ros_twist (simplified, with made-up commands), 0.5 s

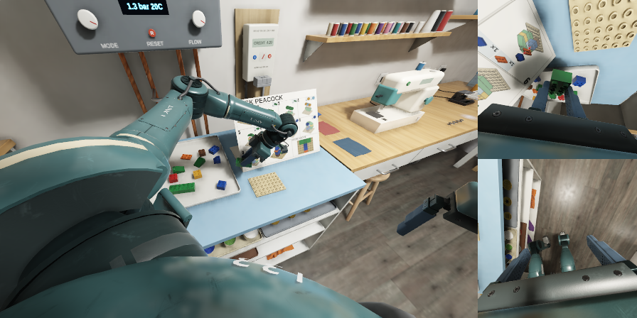R 394 -135 1008, 0 0 -100, 0 -100 0, 110. L 447 358 872, -36 50 -79, -81 -58 0, 30. Base. Head 43 42. Camera 91 57 1297, 54 51 -67, 68 -73 0

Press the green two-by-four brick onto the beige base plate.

right_twist: {linear: {x: 0.000, y: 0.000, z: 0.000}, angular: {x: 0.00, y: 0.00, z: 0.00}}
right_gripper: {position: 0.110}
left_twist: {linear: {x: 0.072, y: -0.130, z: -0.065}, angular: {x: -0.02, y: 0.00, z: 0.78}}
left_gripper: {position: 0.000}
cmd_vel: {linear: {x: 0.000, y: 0.000}, angular: {z: 0.000}}
head: {pan: 0.00, tilt: 0.00}
